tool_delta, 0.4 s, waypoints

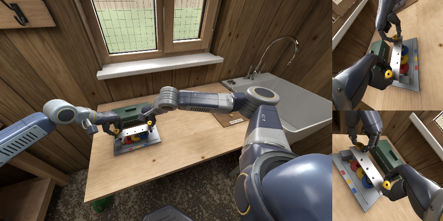R -82 456 387, 0 100 0, -70 0 71, 19, tips 15 29 124, 23 63 125, 7 64 125, -10 42 56, -22 41 51. L -239 455 334, 0 100 0, -62 0 -79, 18, tips 15 -31 124, 25 -64 125, 6 -63 126, -10 -42 57, -22 -41 51. Base. Head -18 43. Camera 544, 0 69 72, 100 0 0

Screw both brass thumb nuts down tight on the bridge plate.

R499501501500500589485t502522493i498490497m499489496r500502499l501499501 L501500501500500588485t501477492i497514495m500513494r499499499l500499500 B500500500
